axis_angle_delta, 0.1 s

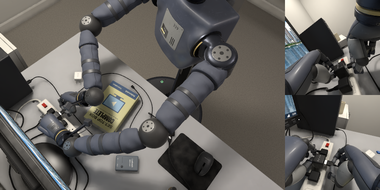R 611 9 43, 45 12 -88, 26 -96 0, 1, tips 17 35 106, 19 56 107, 7 44 63, -10 41 57, -22 41 51. L 673 27 61, 14 -55 -83, -37 74 -55, 0, tips 13 -38 124, 16 -56 125, 6 -43 74, -10 -40 66, -21 -39 59. Base. Camera 565 522 1028, -27 -40 -88, -89 45 7

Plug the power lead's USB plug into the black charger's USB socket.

right position: 0.3 0.2 0.1; rotation: 0.39 -0.80 0.46 0.1; gripper: 0.0; thumb: 0.2 1.0 -0.6; index: 0.2 -0.9 -0.5; middle: 0.0 0.0 0.0; ring: 0.0 0.0 0.0; little: 0.1 -0.1 0.0
left position: -0.3 -0.2 -0.1; rotation: -0.42 0.48 -0.77 0.2; thumb: 0.2 0.0 0.0; index: 0.0 0.0 0.0; middle: 0.0 0.0 0.0; ring: 0.0 0.0 0.0; little: 0.0 0.0 0.0
base: 0.0 0.0 0.0
